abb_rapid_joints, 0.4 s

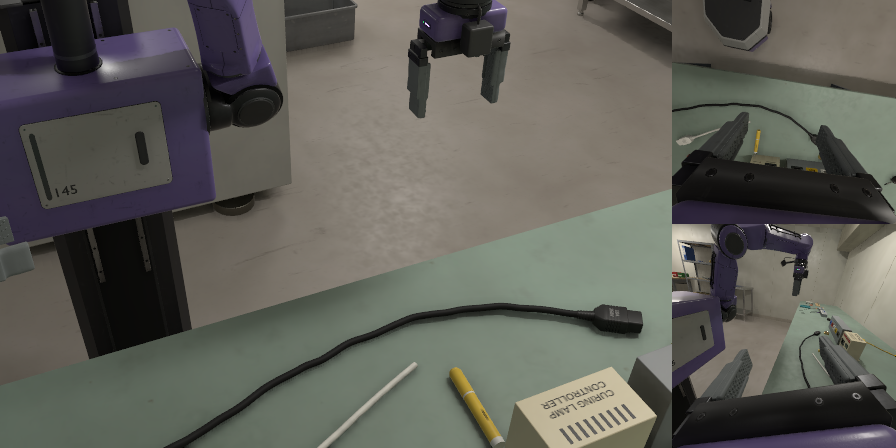R joints 147 52 33 102 54 -85 86, 449 -117 268, -21 98 -7, 93 22 30, 94. L joints 162 -17 -56 88 63 -116 -13, 391 438 300, 0 0 -100, 0 100 0, 94. Torso joints 623. Camera 1137 -20 777, -73 29 -62, 37 93 0
T_ROB_R: MoveAbsJ [147.3,52.0,33.0,102.3,53.9,-84.6,85.9], vmax, fine, tool0;
T_ROB_R: g_MoveTo 94.0;
T_ROB_L: MoveAbsJ [161.7,-16.8,-55.7,87.8,63.4,-116.3,-12.7], vmax, fine, tool0;
T_ROB_L: g_MoveTo 94.0;
Set_torso [622.7];

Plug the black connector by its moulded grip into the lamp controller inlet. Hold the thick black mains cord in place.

T_ROB_R: MoveAbsJ [141.6,45.2,35.0,97.5,54.6,-83.5,83.9], vmax, fine, tool0;
T_ROB_L: MoveAbsJ [155.6,-14.5,-55.1,85.2,58.3,-108.1,-24.4], vmax, fine, tool0;
